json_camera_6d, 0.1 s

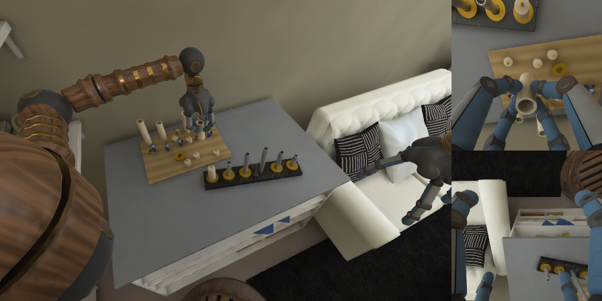R 520 103 599, 1 63 78, -93 -28 25, 195, tips 0 -110 179, 109 0 179, 0 109 179, -109 0 179. L -108 -102 861, 0 63 77, -50 67 -55, 25, tips 0 22 179, 22 0 179, 0 -23 178, -22 0 178. Base. Head 22 50. Camera 806, 0 -64 -77
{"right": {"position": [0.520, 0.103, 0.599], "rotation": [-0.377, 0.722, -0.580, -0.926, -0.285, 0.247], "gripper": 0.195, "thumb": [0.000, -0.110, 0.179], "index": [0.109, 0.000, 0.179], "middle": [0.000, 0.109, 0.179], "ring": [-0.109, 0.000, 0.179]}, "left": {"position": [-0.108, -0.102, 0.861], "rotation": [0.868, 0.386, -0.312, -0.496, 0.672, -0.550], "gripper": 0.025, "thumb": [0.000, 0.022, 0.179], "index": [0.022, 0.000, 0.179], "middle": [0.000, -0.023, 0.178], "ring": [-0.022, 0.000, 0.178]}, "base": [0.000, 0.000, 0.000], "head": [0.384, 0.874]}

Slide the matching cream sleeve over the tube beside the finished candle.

{"right": {"position": [0.520, 0.103, 0.599], "rotation": [-0.377, 0.723, -0.580, -0.926, -0.286, 0.246], "gripper": 0.195, "thumb": [0.000, -0.110, 0.179], "index": [0.109, 0.000, 0.179], "middle": [0.000, 0.109, 0.179], "ring": [-0.109, 0.000, 0.179]}, "left": {"position": [-0.071, -0.076, 0.833], "rotation": [0.845, 0.410, -0.342, -0.534, 0.650, -0.541], "gripper": 0.010, "thumb": [0.000, 0.010, 0.173], "index": [0.004, 0.002, 0.170], "middle": [0.002, -0.006, 0.169], "ring": [-0.006, 0.000, 0.170]}, "base": [0.000, 0.000, 0.000], "head": [0.384, 0.874]}
